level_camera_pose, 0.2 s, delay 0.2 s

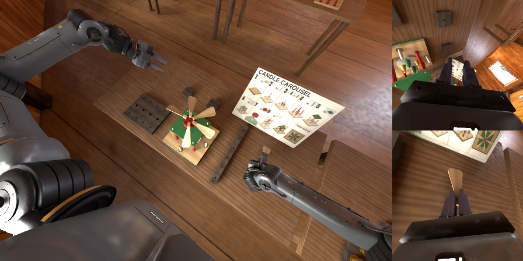R 362 717 106, 58 65 49, 81 -48 -34, 11. L -161 470 519, 68 71 18, 47 -61 64, 27. Base. Head 35 69. Camera 772, 0 93 36, 100 0 0
R591679277558565549581452466011 L460617380568571518547439564027 B500500500 E500500

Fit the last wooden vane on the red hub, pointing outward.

R587664279539565565590457488000
